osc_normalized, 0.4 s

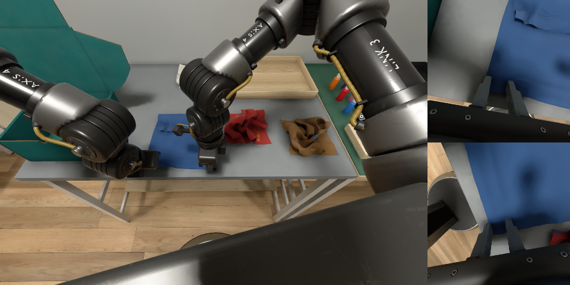R 384 -70 19, -1 0 -100, 95 -30 0, 25. L 430 113 22, 43 -10 -90, -23 -97 0, 28. Base. Head -14 55. Camera 120 -17 514, 56 -14 -82, -24 -97 0

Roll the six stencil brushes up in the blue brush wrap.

[0.003, 0.005, -0.039, 0.000, 0.000, 0.000, 0.55, 0.005, -0.003, -0.038, 0.000, 0.000, 0.000, 0.49, 0.000, 0.000, 0.000, 0.000, 0.000]
